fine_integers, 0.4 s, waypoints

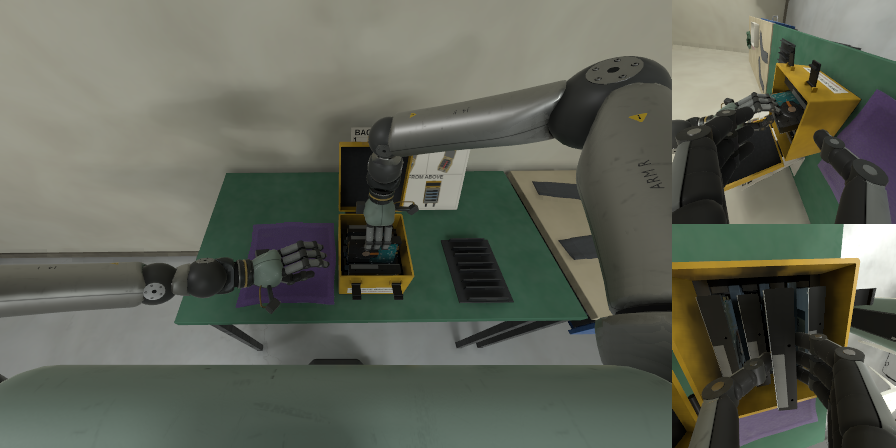R 486 -108 960, -23 -1 -97, -97 -1 23, 20, tips 0 -20 144, 23 18 147, 0 18 146, -23 18 147. L 384 55 1008, 29 -88 -38, -12 36 -92, 69, tips 0 44 145, 23 -43 146, 0 -43 147, -23 -43 146. Base. Head 0 55. Camera 128 1 1555, 57 0 -82, 0 -100 0
48627,-10837,96044,21067,-20890,-2363,1992,0,-1964,14429,2303,1821,14659,0,1798,14632,-2303,1764,14688,38373,5476,100788,-3925,24417,-16353,6888,0,4392,14453,2303,-4251,14642,0,-4266,14658,-2303,-4277,14618,0,0,0,5,9598

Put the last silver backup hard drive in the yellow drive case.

47614,-10875,94813,21648,-21307,-1348,497,0,715,13102,2303,320,14131,0,336,14062,-2303,162,14086,38363,5481,100792,-3917,24425,-16336,6932,0,4367,14453,2303,-4255,14640,0,-4230,14660,-2303,-4242,14620,8,-9,0,1,9598
